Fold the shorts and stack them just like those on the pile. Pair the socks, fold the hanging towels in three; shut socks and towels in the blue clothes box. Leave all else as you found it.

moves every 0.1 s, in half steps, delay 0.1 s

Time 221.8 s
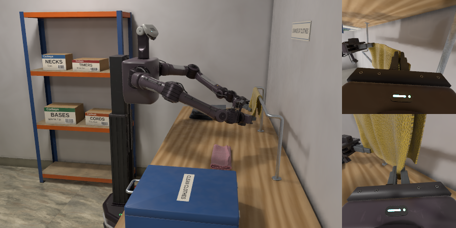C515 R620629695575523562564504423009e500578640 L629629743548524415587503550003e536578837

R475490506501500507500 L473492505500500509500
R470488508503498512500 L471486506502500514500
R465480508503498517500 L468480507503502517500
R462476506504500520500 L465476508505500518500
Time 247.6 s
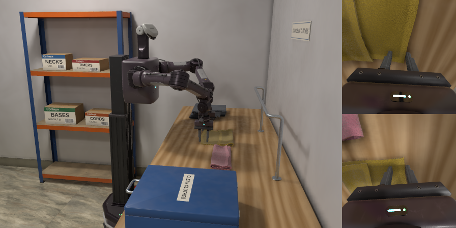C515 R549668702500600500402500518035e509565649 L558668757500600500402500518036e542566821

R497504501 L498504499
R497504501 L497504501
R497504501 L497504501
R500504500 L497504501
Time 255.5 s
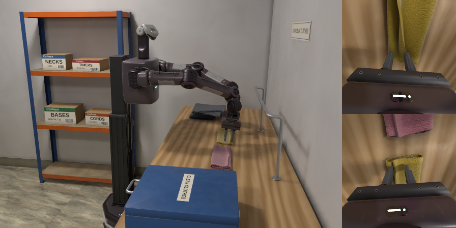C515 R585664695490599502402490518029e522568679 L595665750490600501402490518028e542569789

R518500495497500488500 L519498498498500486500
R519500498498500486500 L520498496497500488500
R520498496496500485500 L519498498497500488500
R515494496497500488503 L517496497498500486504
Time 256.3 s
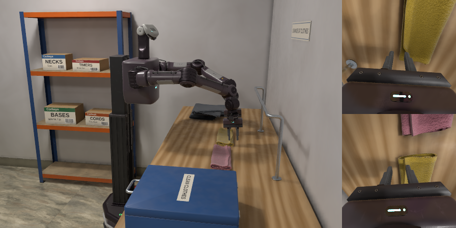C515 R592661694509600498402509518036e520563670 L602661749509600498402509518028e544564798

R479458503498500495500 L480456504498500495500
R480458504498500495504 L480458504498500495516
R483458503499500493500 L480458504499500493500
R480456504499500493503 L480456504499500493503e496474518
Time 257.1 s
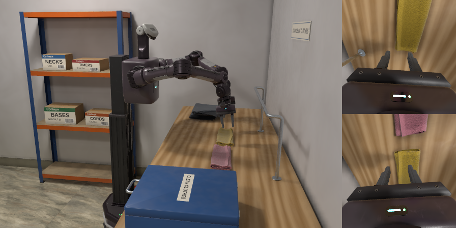C515 R583641695517598496403518518047e512551658 L593641750517598496403518518047e541550813

R466440506e483466494 L466440506e488466512
R468440507499500502503e481462498 L466440506502500501503e484454506
R468438507e481458502 L468440507e481456506
R471444506e479454503 L471444506e481460506
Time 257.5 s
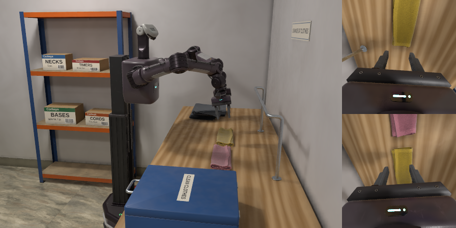C515 R576627697517598496403518518055e507542655 L586627752517598497403518518055e538542817

R480466504e487470505 L480466504e488476503
R492488503e497490505 L492488503e497492496
hold
hold
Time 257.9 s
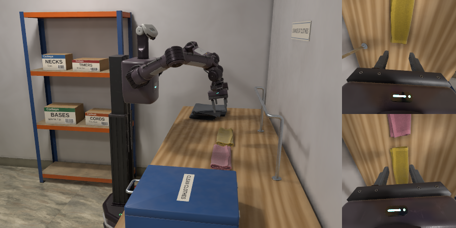C515 R572620697517599496403517518055e504536655 L582620753517598497403517518055e535536819

hold
hold
L498496499
R499496502
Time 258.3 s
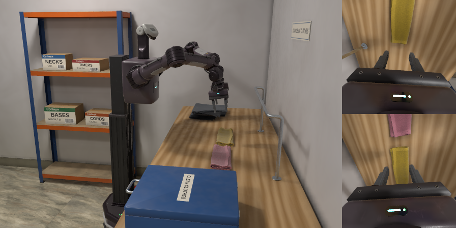C515 R572620697516599496403517518055e504535655 L582620753517599497403517518055e535536819

hold
hold
hold
hold
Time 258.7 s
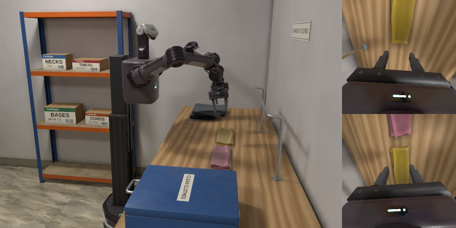C515 R573620698516599496403517518055e504535655 L582620752517599497403517518055e535536818

B500499500
B499496500
B499491500
B498486500
B498481500
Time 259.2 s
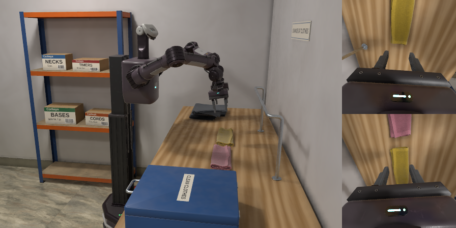C515 R572620696516599496403517518055e503535654 L582620751517599497403517518055e534536816

B497476500
B496472500
B496468500
L496498498 B496464500
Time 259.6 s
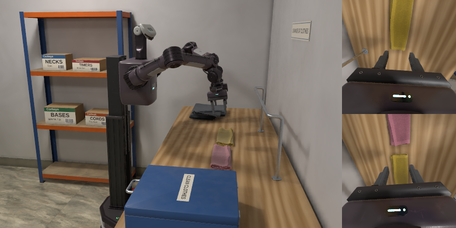C515 R569620686516599496403517518055e500535644 L579620741517599497403517518055e531536807

B495460500
B494457500
B494453500
B493449500
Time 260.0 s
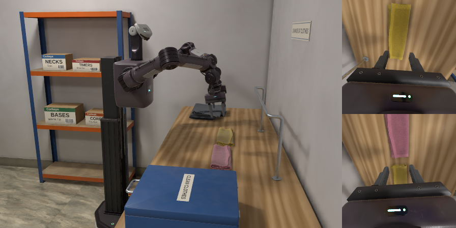C515 R564620670516599496403517518055e495535627 L574620725517599497403517518055e526536790

B493446500
B492443500
B492441500
B492439500
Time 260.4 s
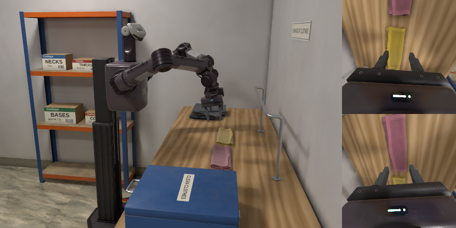C515 R556620647516599496403517518055e488535605 L566620702517599497403517518055e519536767

B492437499
R498500499 B491435500
B491433500
B491432500
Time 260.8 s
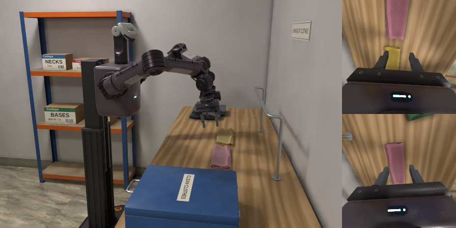C515 R548620620516599496403517518055e479535578 L558620675517599497403517518055e510536741

B491431500
B491431500
B491431500
B491431500
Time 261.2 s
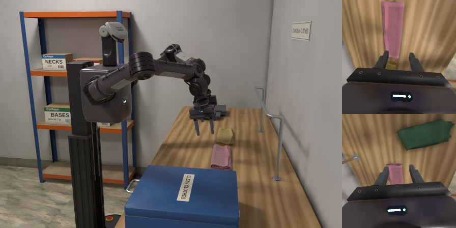C515 R538620591516599496403517518055e470535549 L548620645517599497403517518055e501536711

B491431500
B491433499
B492434499
B492435500
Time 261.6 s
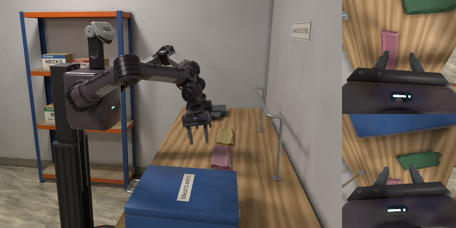C515 R529620561516599496403517518055e460535519 L539620616517599497403517518055e492536682

B492437501
B492439500
B492442500
B492444500
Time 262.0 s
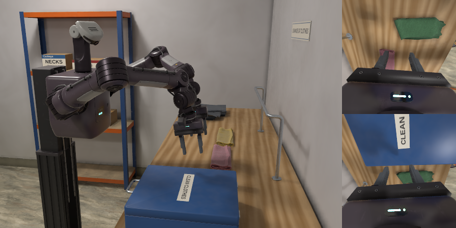C515 R521620534516599496403517518055e452535492 L530620589517599497403517518055e483536655

B493447500
B494450500
B494454500
B494457500
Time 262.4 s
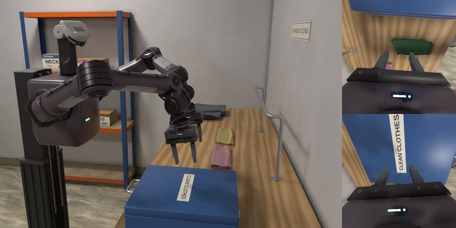C515 R513620511517599496403517518055e444535470 L523620566517598497403517518055e476536632

B495461500
B496465500
B496470499
B496474500
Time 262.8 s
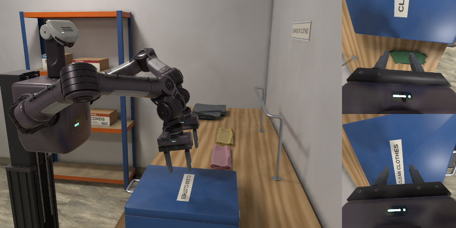C515 R508620494517599496403517518055e439535453 L518620549517598497403517518055e470536615

B497478500
B498482500
B498487500
B499492500
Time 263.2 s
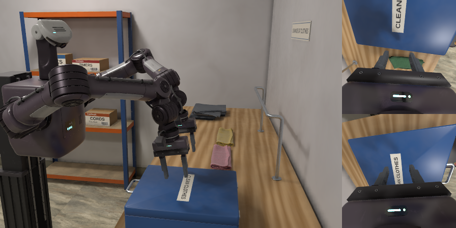C515 R505620485517599496403517518055e436535443 L514620539517598497403517518055e467536606

hold
hold
hold
hold
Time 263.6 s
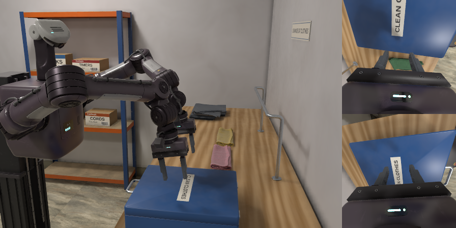C515 R504620483516599496403517518055e435535441 L514620538517599497403517518055e467536604

hold
hold
R472502516500500496496 L502504523499498502500
R448504535499500493493 L506508547501496503500
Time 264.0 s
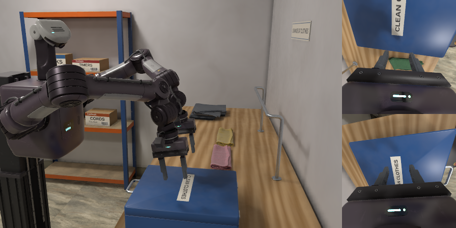C515 R504620483516599496403517518055e435535441 L514620538517599497403517518055e467536604

R440502542498500490500 L506510556501496503500
R440502542498500490489e491492496 L506510556500496504500
R441504540498500490500e490478506 L507512554500496504500
R441506540500500491493e492474512 L510510554501496503500
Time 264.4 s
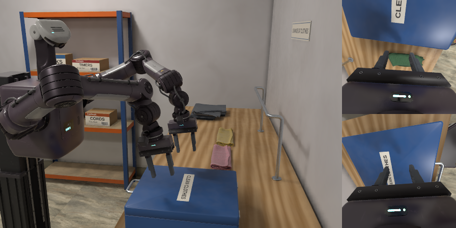C515 R492621491523597495404524518047e432535438 L516622549514599498402515515055e466538611

R440506537499500493500 L510510554501496503500
R440504537499500493497 L508510553500496504500
R441504538498500490500 L506510552
R441504540498498490496 L508510553501496503500
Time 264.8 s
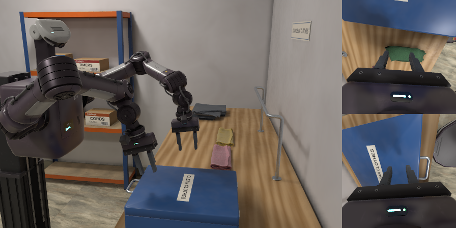C515 R479622500530595494406530518037e431530440 L518625561511599498401512512055e464540618

R439504539500498491500e510486529 L508508553500496504500
R442506536499500493500 L507510550500496504500
R456514526500500496500 L506518543500494504500e498506508
R470524516501500498496 L505526536502494505500
